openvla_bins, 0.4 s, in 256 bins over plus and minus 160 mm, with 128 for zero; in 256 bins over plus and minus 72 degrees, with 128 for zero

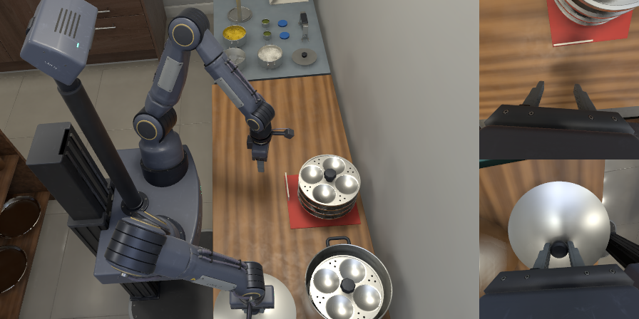R 39 407 1156, 8 58 81, -100 4 7, 33. L 76 3 1414, 7 58 81, -16 81 -57, 60. Base. Camera 1276, -7 -58 -81

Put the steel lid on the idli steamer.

124 85 68 128 128 128 1 128 128 128 128 128 128 138 128 128 128
